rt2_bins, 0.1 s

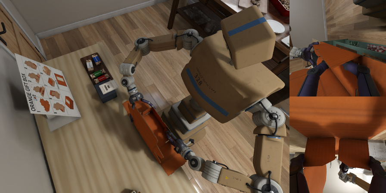R 442 -93 910, -3 85 -53, -100 -3 0, 126, tips 0 -85 139, 0 80 142. L 378 88 900, 3 -85 -53, -2 53 -85, 5, tips 0 10 146, 0 -12 147. Base. Camera 649 171 1781, -28 -38 -88, -86 51 6

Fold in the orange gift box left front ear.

0 128 128 128 128 128 128 0 128 128 128 128 128 128 136 138 128 128 128 128 243 128 128 128 128 129 127 128 128 128
